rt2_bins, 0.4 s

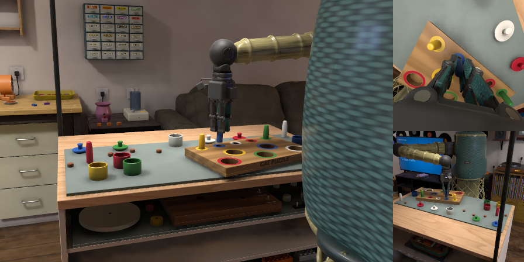R 647 -130 105, 0 0 -100, 28 -96 0, 16. Camera -240 675 380, 76 -61 -24, -62 -79 2

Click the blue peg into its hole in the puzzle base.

0 128 129 115 128 128 128 238
